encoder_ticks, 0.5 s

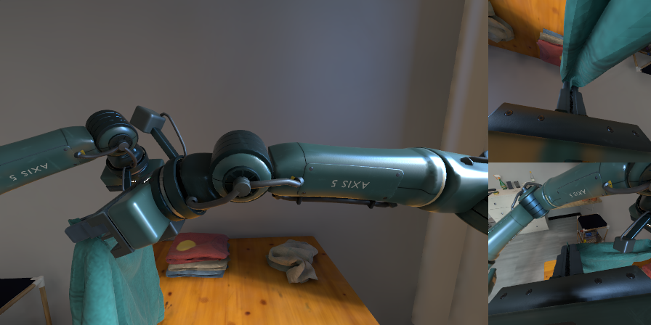R joints 117 20 -85 108 -81 29 12, 364 172 1144, 15 91 -39, 98 -11 14, 4. L joints 111 37 -84 86 -103 84 -129, 605 187 1092, 62 0 -79, -3 100 -3, 3. Torso joints 281. Base. Head -4 10. Camera 122 -6 1266, 98 -7 -17, -7 -100 0
3377,2273,1076,3275,1130,2382,2179,4,3312,2472,1091,3031,874,3008,585,3,281,0,0,2048,2004,2162

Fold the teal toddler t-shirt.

3314,2401,1044,3387,1163,2393,2087,4,3257,2416,1057,3081,807,2968,692,3,279,0,0,2048,2004,2163
